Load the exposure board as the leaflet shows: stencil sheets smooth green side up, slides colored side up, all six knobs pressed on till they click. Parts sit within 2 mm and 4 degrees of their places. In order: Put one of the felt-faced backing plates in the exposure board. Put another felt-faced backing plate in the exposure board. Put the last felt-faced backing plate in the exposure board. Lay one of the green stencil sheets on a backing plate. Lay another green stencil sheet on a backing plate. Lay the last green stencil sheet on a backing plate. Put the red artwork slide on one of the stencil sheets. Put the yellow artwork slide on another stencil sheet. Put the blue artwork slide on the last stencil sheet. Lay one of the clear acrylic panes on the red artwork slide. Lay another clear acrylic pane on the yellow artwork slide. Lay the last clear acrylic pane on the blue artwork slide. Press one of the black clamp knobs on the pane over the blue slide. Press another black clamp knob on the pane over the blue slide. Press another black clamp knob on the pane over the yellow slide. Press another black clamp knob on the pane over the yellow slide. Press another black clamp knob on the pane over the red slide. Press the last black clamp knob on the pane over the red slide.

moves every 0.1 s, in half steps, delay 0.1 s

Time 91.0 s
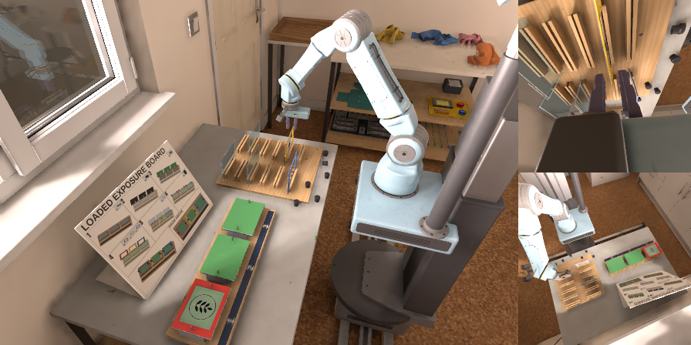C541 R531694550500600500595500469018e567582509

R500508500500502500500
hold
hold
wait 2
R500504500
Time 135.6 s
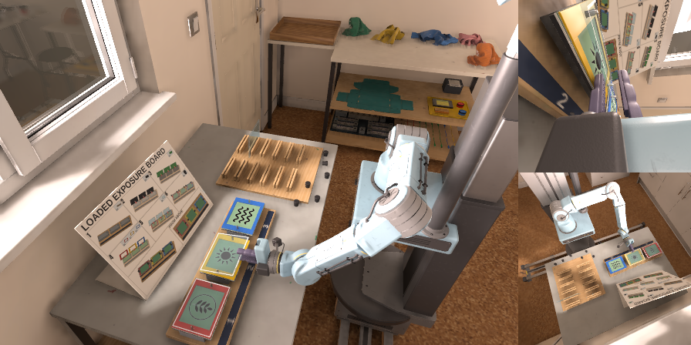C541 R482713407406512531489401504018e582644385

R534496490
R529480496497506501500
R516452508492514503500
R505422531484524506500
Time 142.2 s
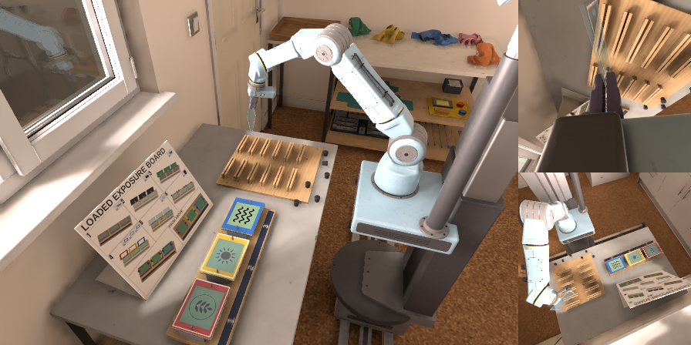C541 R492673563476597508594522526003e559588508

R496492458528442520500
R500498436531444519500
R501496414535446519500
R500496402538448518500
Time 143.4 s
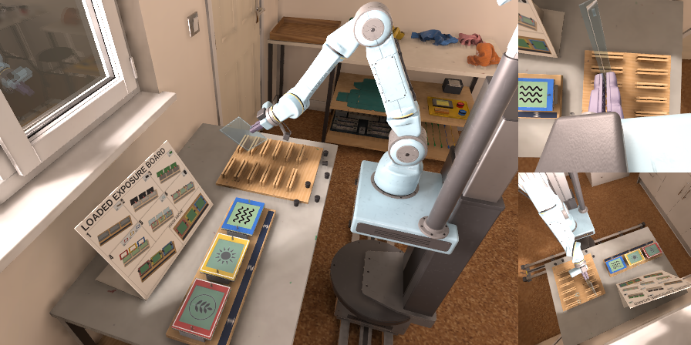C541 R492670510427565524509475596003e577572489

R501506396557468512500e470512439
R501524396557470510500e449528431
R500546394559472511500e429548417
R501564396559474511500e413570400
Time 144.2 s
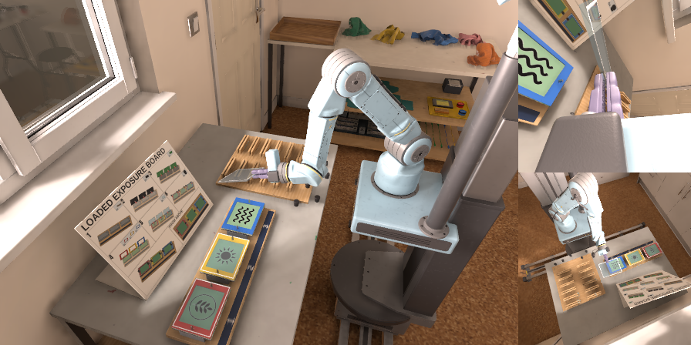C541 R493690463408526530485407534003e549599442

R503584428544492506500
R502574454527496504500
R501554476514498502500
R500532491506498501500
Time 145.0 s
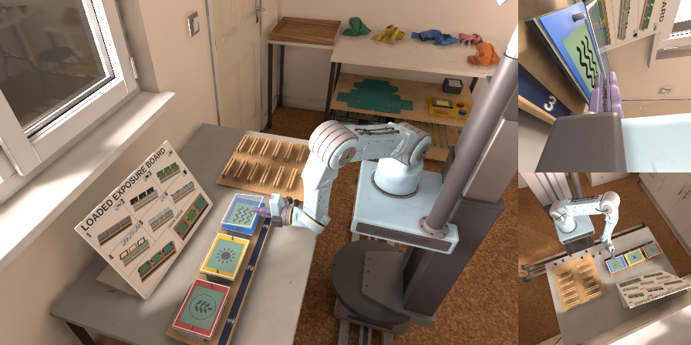C541 R493710449406513530488401504003e544622422

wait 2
R502500501
R502502501
R502506501
R500510500e494510504
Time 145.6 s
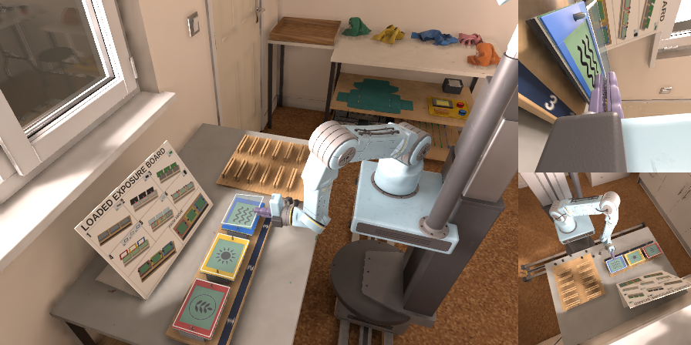C541 R494710449406513530488401504003e544623422

R501514498
R500514500
R500510500
hold
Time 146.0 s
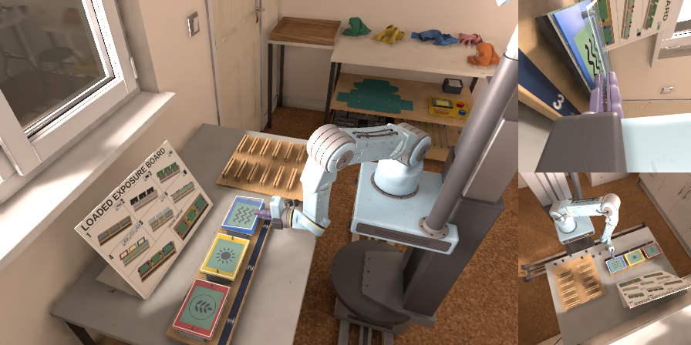C541 R494713449406513530488401504003e543625422

R500502500
hold
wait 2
R500500500500500500529
hold
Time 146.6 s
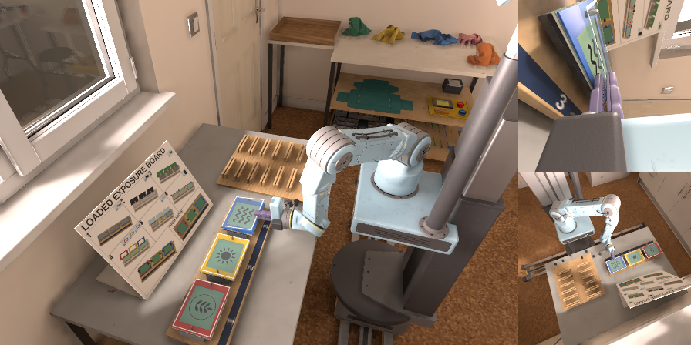C541 R494714449406513530488401504003e543626422

hold
hold
hold
hold
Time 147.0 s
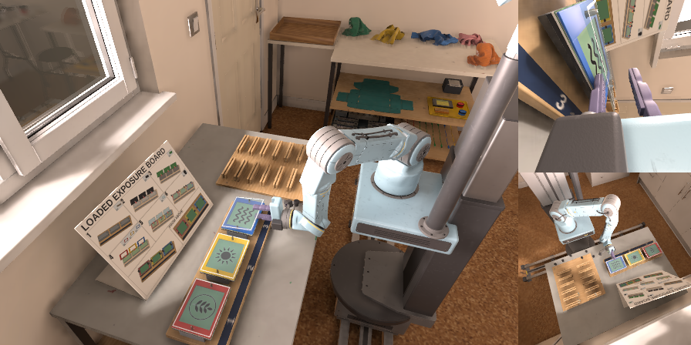C541 R494714449406513530488401504035e543626422

hold
R503500499
R511500496
R523500493
R531498491
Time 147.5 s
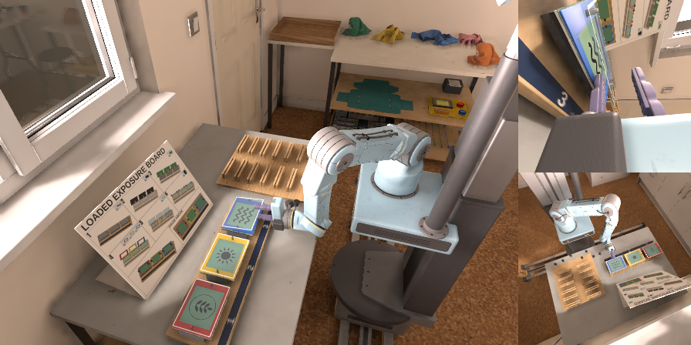C541 R495714449406513531488401505035e544626421

R534498490
R529492494496502498500
R520482505489508495500
R516482526480516490500
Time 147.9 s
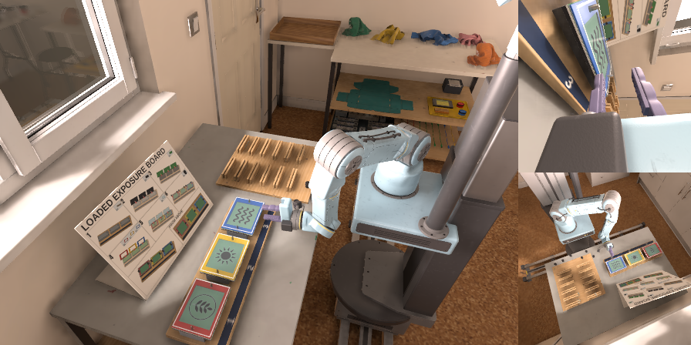C541 R502712447406515531487401506035e547625417

R524492552474526485500e488448557
R529502578467532482500e477448580
R527506606461536479500e471444606
R523508622459536478500e471442628
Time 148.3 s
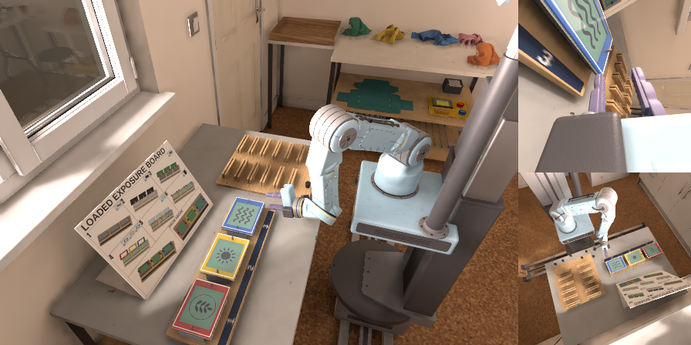C541 R508711464419537546479409536035e543611435

R520508629459536478500
R516506632459536478500e498442632
R518506629459536478500e513444629
R527506624459536478500e523446637
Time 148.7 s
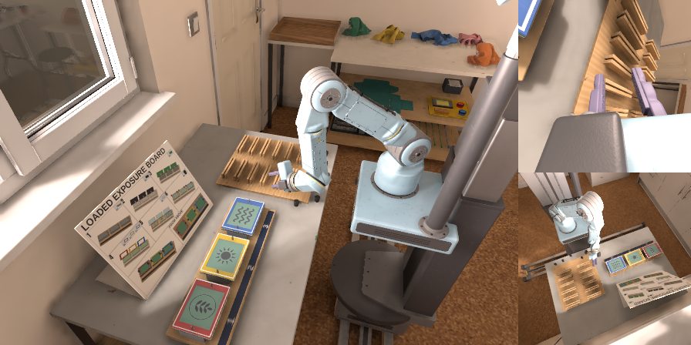C541 R512713491440563550480428567035e542599464

R537506620459536478500e533450638
R550504608460536476500e546456626
R568504595459538476500
R584504583458538477500
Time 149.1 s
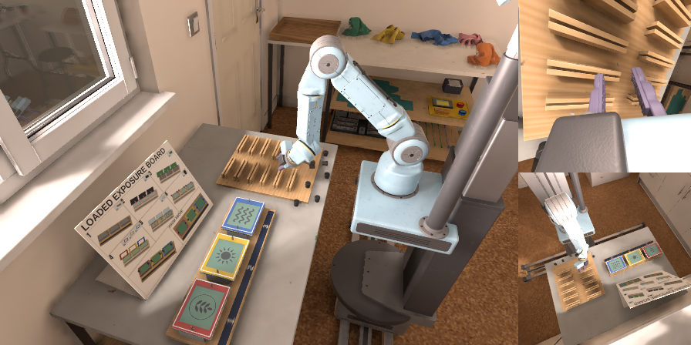C541 R521714513462582542490451587035e548592486

R599504572459538478500
R610504562459538478500
R618504555458536477500
R618502555461534479500
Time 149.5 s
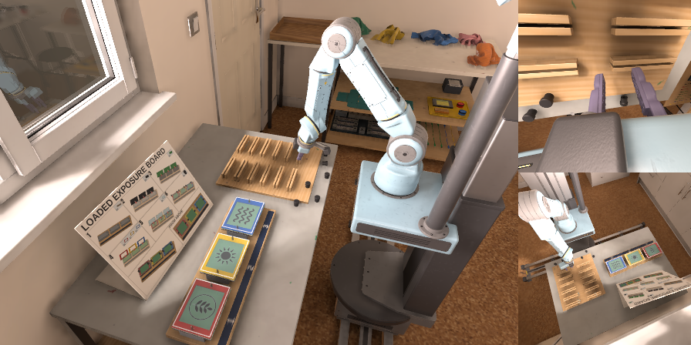C541 R543715528486597521512480597035e561586506

R612502558468528483500
R600502559477520487500
R582504560488512492500
R555508551495506497500
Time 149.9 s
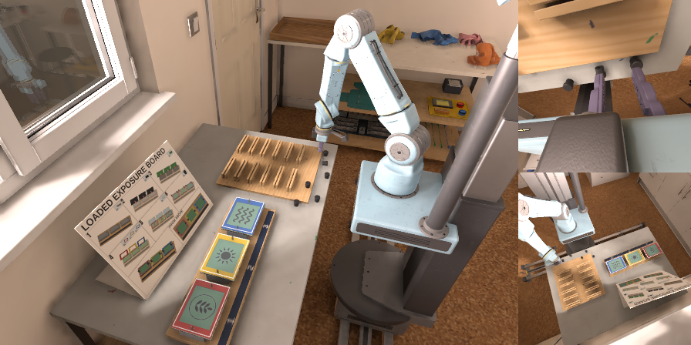C541 R566715540499600501529499596035e574584522

R533520538
R515526520
R505522509
R501512503
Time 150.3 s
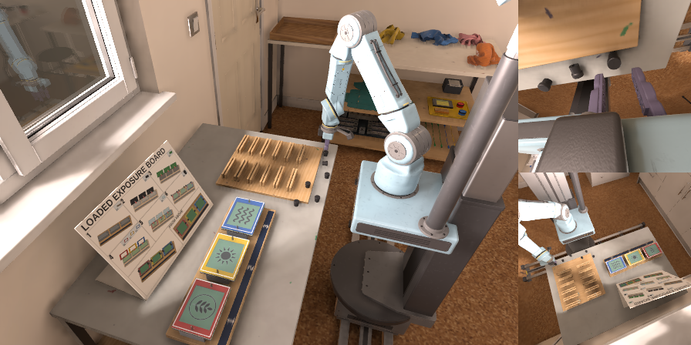C541 R572719547500600500530500595035e579587532

hold
hold
R500500500
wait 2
R500504500
R500508500
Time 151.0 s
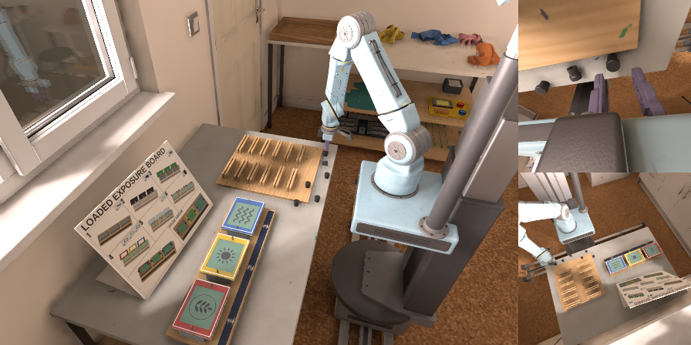C541 R572720547500600500530500595035e579589534

R499516502
R499524502
R499528502
R502526501
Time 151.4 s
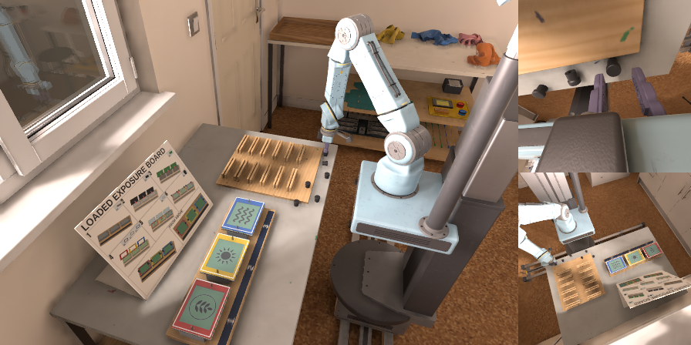C541 R572724548500600500530500595035e578593538

R501520503
R501512503
hold
hold
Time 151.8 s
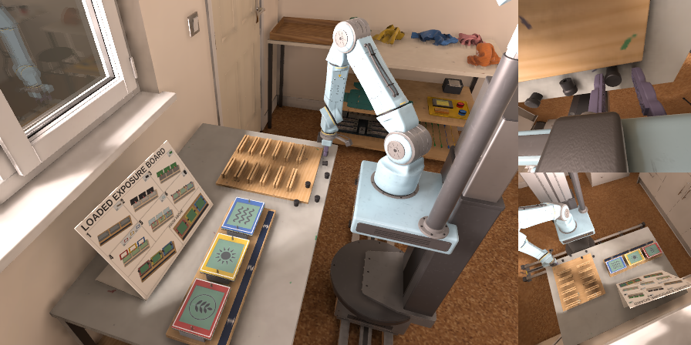C541 R572728548500600500530500595035e578596540

hold
R500500500500500500465
hold
hold
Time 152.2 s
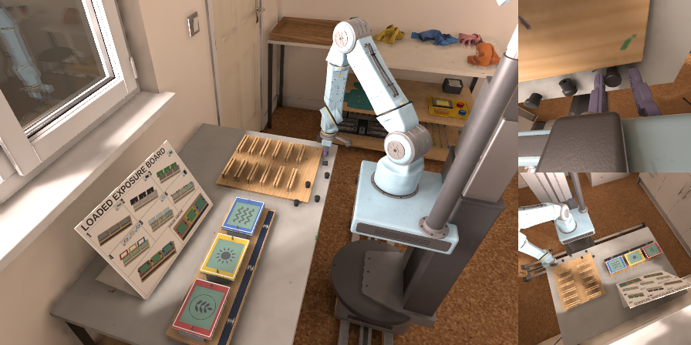C541 R572728548500600500530500595021e578596541

hold
hold
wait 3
R500494500500498500500
R500482500500496500500
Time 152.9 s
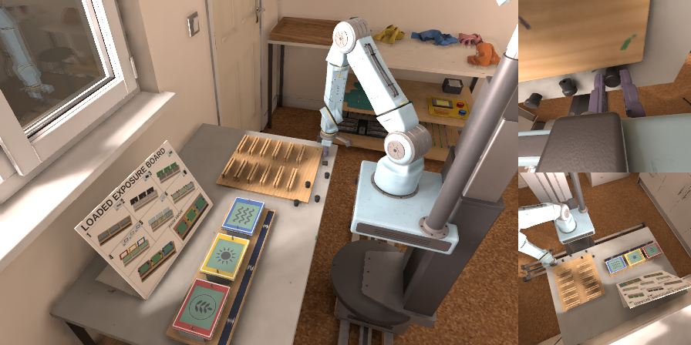C541 R572728548500600500530500595020e578595540

R492458498500488500500
R479426497498474499500
R458408495500460500500
R435410493500448500500e487444398
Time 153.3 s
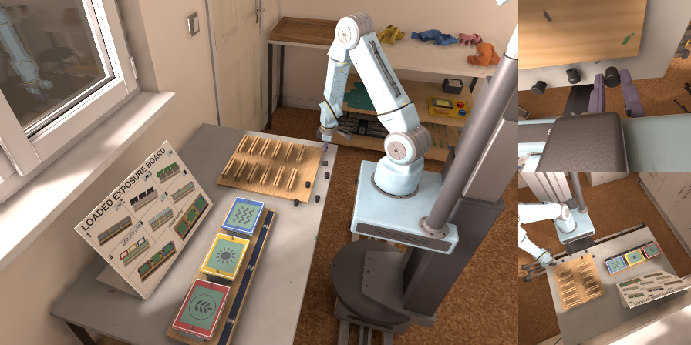C541 R570719548500600500520500598020e578588531

R416432490501438498500e476468420
R403464489501436498500e471494455
R399488489500434500500e467512482
R395498487498434499500
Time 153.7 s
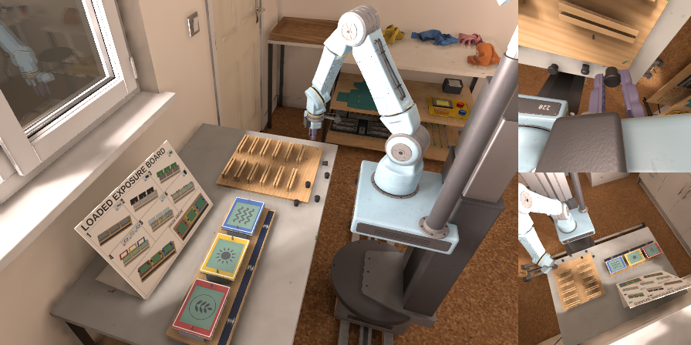C541 R551704546500600500471500596020e572581514

R395500487500436500500
R395502487499436502500
R406502488499440502500
R419500492499448502500
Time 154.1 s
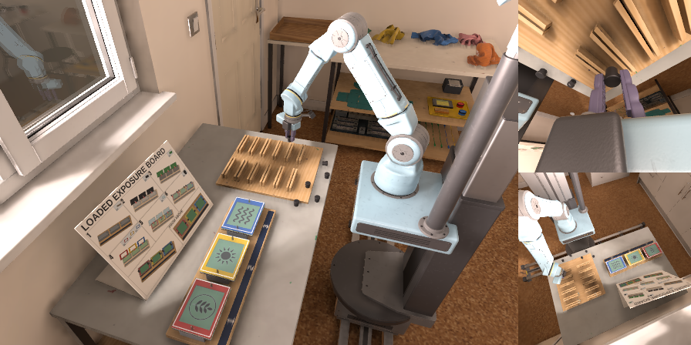C541 R528704543500600500429501570020e564587514

R437500492500460500500
R461500494500476500500
R481500498499488502500
hold
